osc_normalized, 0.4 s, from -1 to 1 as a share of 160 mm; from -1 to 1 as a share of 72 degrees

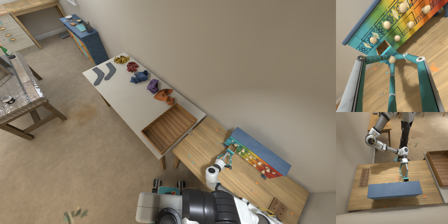R 388 -479 927, 64 -66 -39, -48 6 -88, 15, tips 0 -11 198, 11 9 198, -13 9 198. Base. Camera 41 -5 2042, 55 5 -84, 8 -100 -1

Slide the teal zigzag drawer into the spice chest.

[0.254, -0.184, -0.016, 0.001, 0.001, -0.029, 1.00, 0.000, 0.000, 0.000, 0.000, 0.000, 0.000, 0.000, 0.000, 0.000, 0.000, 0.000, 0.000]
